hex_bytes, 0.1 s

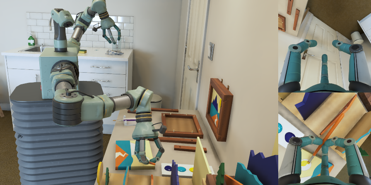R 50 525 787, 12 87 -48, -97 1 -23, 4, tips 0 -15 133, 6 5 132, -6 5 132. L -150 200 1643, 37 91 17, -84 24 49, 47, tips 0 32 147, 27 -16 146, -27 -16 146. Base. Camera 593, 1 31 95, 100 -4 0

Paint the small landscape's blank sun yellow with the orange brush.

7BE7D47DF800800800FFF800800800800800800800800800800800800800800800AAE800800800800800800800800800800800800
